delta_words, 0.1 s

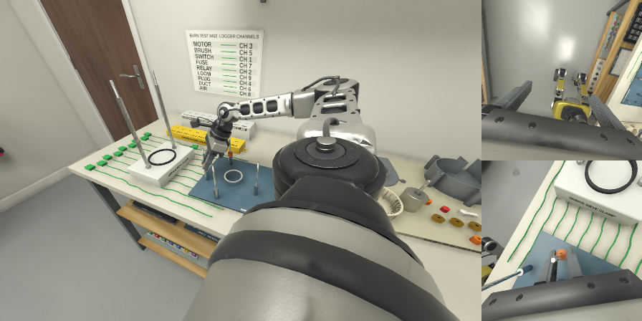R -129 394 485, -45 88 -13, -28 0 96, 18. L -304 40 -131, 0 100 0, 40 0 91, 110. Base. Head -66 38. Camera 482, 0 61 79, 100 0 0

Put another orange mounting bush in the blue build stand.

R right 1 down 14 tipaway 0 close 18 E500500
